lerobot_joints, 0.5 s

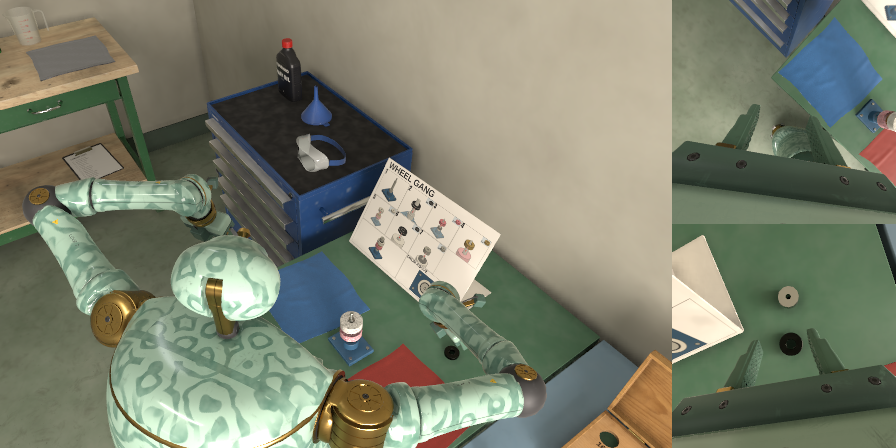R joints 81 52 -93 103 79 -93 -57, 535 -319 896, 34 -24 -91, -61 -79 -2, 58. L joints -40 112 60 134 119 -93 -88, 407 280 1100, 33 -1 -94, 0 -100 1, 60. Torso joints 336. Base. Camera -341 -386 2050, 66 31 -68, 42 -91 0
{"right_j1.pos": 80.9, "right_j2.pos": 52.4, "right_j3.pos": -92.5, "right_j4.pos": 102.6, "right_j5.pos": 79.0, "right_j6.pos": -92.6, "right_j7.pos": -57.2, "right_grip.pos": 53, "left_j1.pos": -39.8, "left_j2.pos": 112.0, "left_j3.pos": 60.0, "left_j4.pos": 134.0, "left_j5.pos": 119.2, "left_j6.pos": -93.3, "left_j7.pos": -88.4, "left_grip.pos": 55, "t1.pos": 335.6, "forward.pos": 0.0, "left.pos": 0.0, "turn_left.pos": 0.0}

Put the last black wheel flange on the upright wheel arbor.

{"right_j1.pos": 78.9, "right_j2.pos": 51.7, "right_j3.pos": -93.1, "right_j4.pos": 101.9, "right_j5.pos": 76.2, "right_j6.pos": -91.1, "right_j7.pos": -56.8, "right_grip.pos": 53, "left_j1.pos": -39.9, "left_j2.pos": 112.1, "left_j3.pos": 60.0, "left_j4.pos": 133.9, "left_j5.pos": 119.2, "left_j6.pos": -93.3, "left_j7.pos": -88.4, "left_grip.pos": 55, "t1.pos": 335.6, "forward.pos": 0.0, "left.pos": -0.1, "turn_left.pos": 0.0}
